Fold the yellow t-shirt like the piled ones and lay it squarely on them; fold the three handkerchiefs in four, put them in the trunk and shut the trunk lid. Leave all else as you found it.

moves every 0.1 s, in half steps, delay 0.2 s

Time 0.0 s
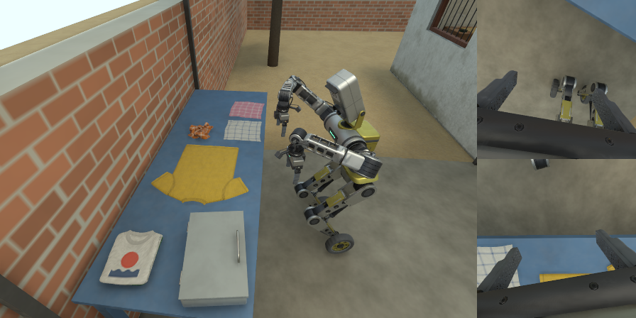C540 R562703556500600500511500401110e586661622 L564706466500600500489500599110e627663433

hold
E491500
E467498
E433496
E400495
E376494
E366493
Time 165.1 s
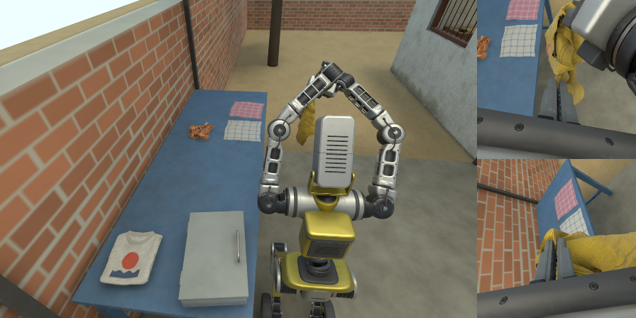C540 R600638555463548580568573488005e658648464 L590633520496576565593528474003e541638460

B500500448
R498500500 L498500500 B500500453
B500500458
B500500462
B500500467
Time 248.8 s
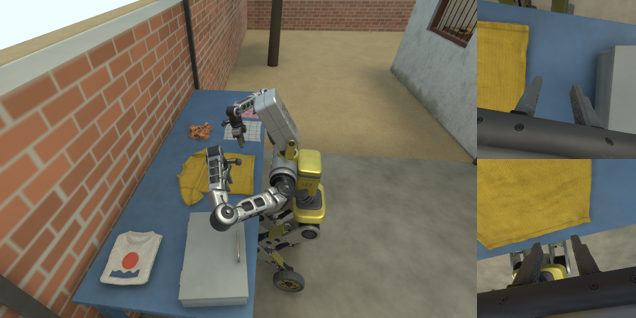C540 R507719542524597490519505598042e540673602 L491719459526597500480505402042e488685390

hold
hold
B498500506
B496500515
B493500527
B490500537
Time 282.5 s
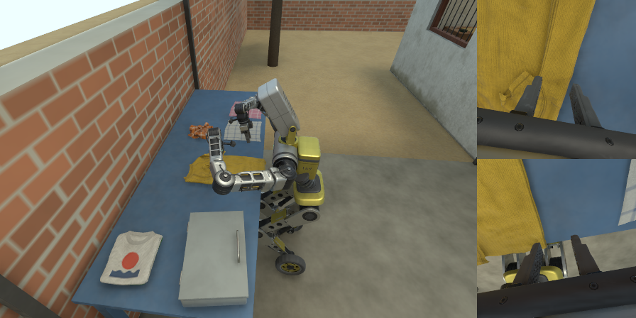C540 R516728568523597492511505599043e536696633 L478728504510599499488500401042e485687435

R422506535503502520500e502496500 L604502503497500482500e498502504
R422506531503500518500e494502496 L605504505497500480500e495504510
R426508527503500516500e490504495 L595504512499500482500e493502520
R431508520501500516500 L581504517499500484500e492502525
R441510512501502514500 L564504522499500488500e492500531
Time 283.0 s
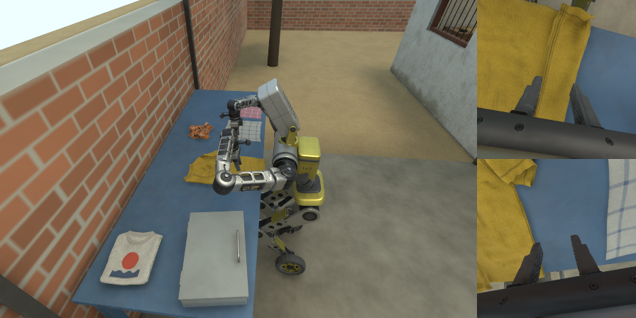C540 R496729578508600494511505599043e537695634 L505728504526596497488500401042e485686435

R450510507501502510500 L548506529499500490500
R456512501501500510500 L539510542498500492500e485512553
R460512501503500510500 L533512554498500494500
R462514496502500508500 L532514568498500496500
R463516492500500506500 L531516578498500496500
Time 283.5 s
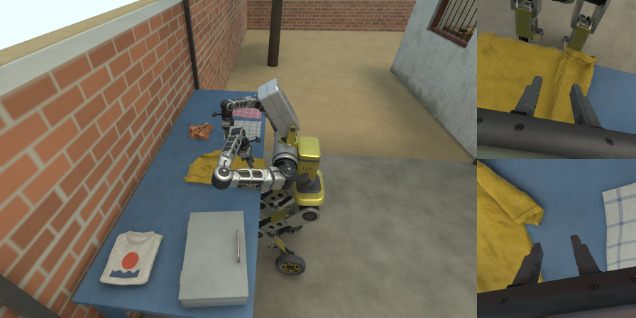C540 R481732582497600495511506599043e534696632 L521730511536593495489499401042e483687445

R467518490500500506500 L530518590498500496500
R469518486500500506500 L528518598498500496500e511500606
R475518484500500506500 L524520597496498498500
R481518481 L518518591
R489514485 L511516573498500500500
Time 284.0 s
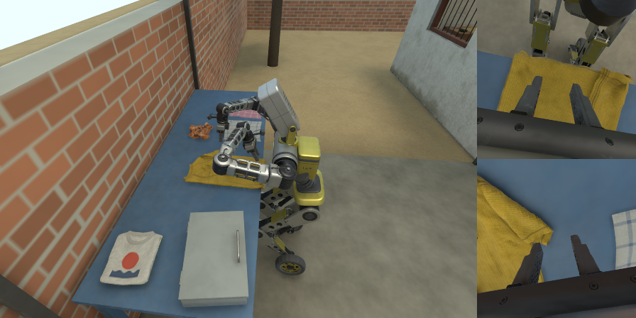C540 R471736579491600496511505599043e529698629 L529734534540592492488497401042e482689470

R493508486 L505510554
R496504492 L504506528
L501502510
hold
hold
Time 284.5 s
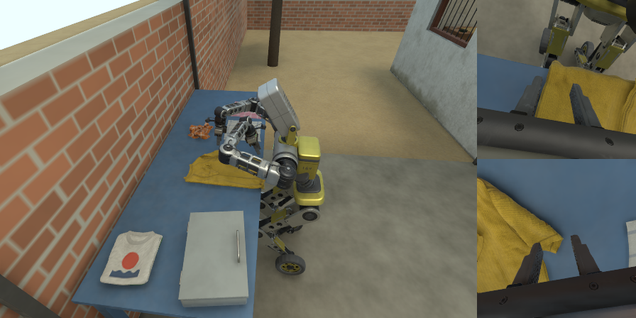C540 R468739576489599496511505599043e525699626 L533738551540591490488494401042e487691488

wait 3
L498498498
hold
L500500500
hold
hold
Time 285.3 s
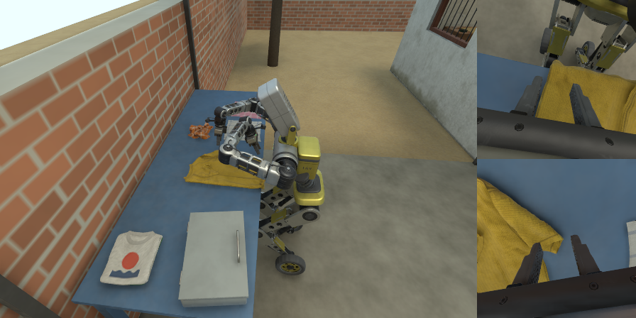C540 R468739576489599496511505599043e525699626 L532738551540591491488495401042e487691488

R496524492498500500505 L504526502e500506502
R491548485 L508550503e500516506
R491560481498500500500 L510562503
R491554481 L508558501
R495542488 L506544502
R498528496 L502528502
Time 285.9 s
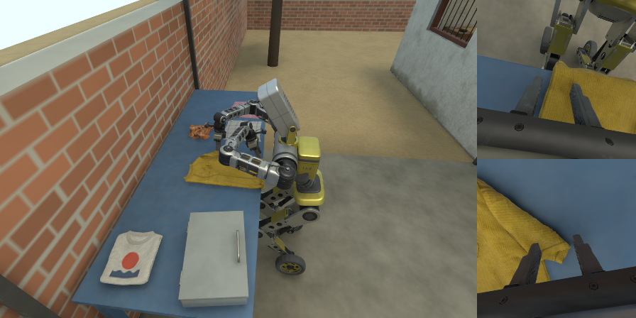C540 R467749573489599495511506599048e524702625 L534748551540591490488495401042e487694489

R500518500 L500516500
R500512500 L500512500
R500506500
hold
hold
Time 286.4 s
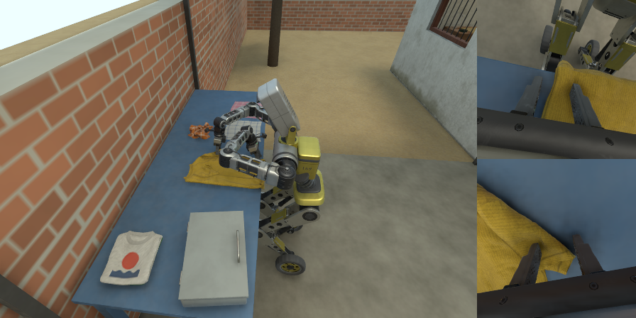C540 R466754571489599495511507599048e523705625 L534754552540591491488495401042e487698489

hold
R500504496500500500460 L500504496500500500460
R499504492500500500460 L498504492500500500460
R499504488500500500460 L497504488498500500460
R499506492500502500494 L497504488
R500506492 L497504488
R499506490 L497504488
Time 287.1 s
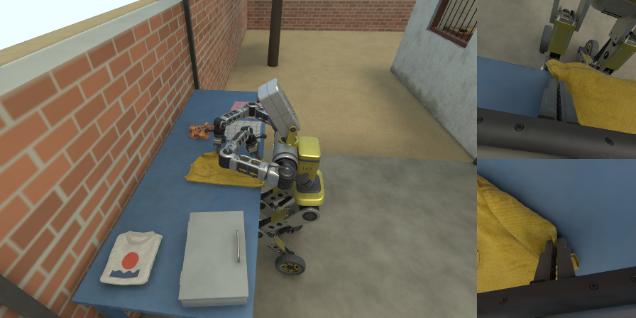C540 R466754570488599494511507599005e523705624 L534754550540591491488495401002e487698488

L499504492
R500506496
R500506498
hold
hold
